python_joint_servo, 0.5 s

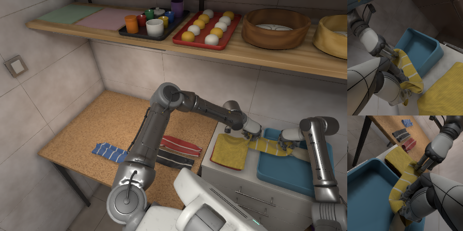R joints 54 25 -16 78 62 -96 -62, 756 -183 937, 23 -14 -96, -3 99 -15, 1, tips 17 40 134, 27 58 136, 8 57 136, -11 46 61. L joints 99 36 -109 87 110 -18 -33, 744 -4 935, 33 3 -95, -6 100 1, 0, tips 18 -44 133, 25 -60 135, 7 -60 134, -11 -46 61. Torso joints 712. Base. Camera -53 -28 1806, 62 37 -69, 46 -88 -5
right.servo_j([0.936, 0.433, -0.283, 1.357, 1.076, -1.679, -1.078])
right.gripper.move(0.001)
right.move_thumb(0.017, 0.040, 0.134)
right.move_index(0.027, 0.058, 0.136)
right.move_middle(0.008, 0.057, 0.136)
right.move_ring(-0.011, 0.046, 0.061)
left.servo_j([1.732, 0.629, -1.904, 1.512, 1.923, -0.323, -0.574])
left.gripper.move(0.000)
left.move_thumb(0.018, -0.044, 0.133)
left.move_index(0.025, -0.060, 0.135)
left.move_middle(0.007, -0.060, 0.134)
left.move_ring(-0.011, -0.046, 0.061)
torso.move(0.712)
base.move(0.000, 0.000, 0.000)

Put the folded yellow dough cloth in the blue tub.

right.servo_j([0.928, 0.524, -0.238, 1.287, 1.133, -1.692, -1.198])
right.gripper.move(0.000)
right.move_thumb(0.018, 0.056, 0.128)
right.move_index(0.024, 0.048, 0.132)
right.move_middle(0.006, 0.048, 0.131)
left.servo_j([1.748, 0.462, -1.899, 1.373, 1.932, -0.331, -0.513])
left.move_thumb(0.019, -0.056, 0.129)
left.move_index(0.023, -0.052, 0.132)
left.move_middle(0.007, -0.054, 0.131)
left.move_ring(-0.011, -0.046, 0.060)
